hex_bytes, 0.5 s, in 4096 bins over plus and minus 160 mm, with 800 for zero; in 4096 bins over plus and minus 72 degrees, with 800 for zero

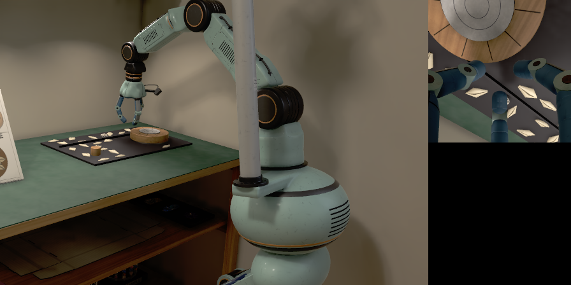R -268 432 1876, -2 100 9, -46 7 -88, 34, tips 0 -25 147, 22 12 147, -22 13 147. Base. Camera 518, 2 25 97, 100 -9 0

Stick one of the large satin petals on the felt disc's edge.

403CC08358AA7B25EBFFF8008B67A770477078C8E677C783800800800
